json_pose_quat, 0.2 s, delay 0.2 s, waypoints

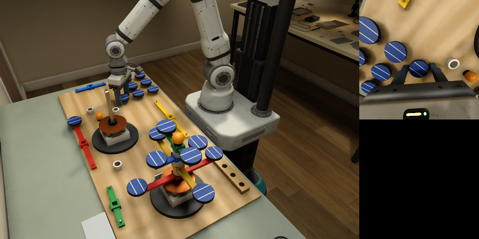R 443 -128 876, 0 0 -100, 71 71 0, 62. Camera 708 792 1508, -39 -67 -63, -87 50 0
{"arm": {"position": [0.443, -0.128, 0.876], "rotation": [0.000, 0.384, 0.923, -0.002], "gripper": 0.062}}

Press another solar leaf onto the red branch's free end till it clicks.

{"arm": {"rotation": [0.000, 0.384, 0.923, 0.000], "gripper": 0.022}}
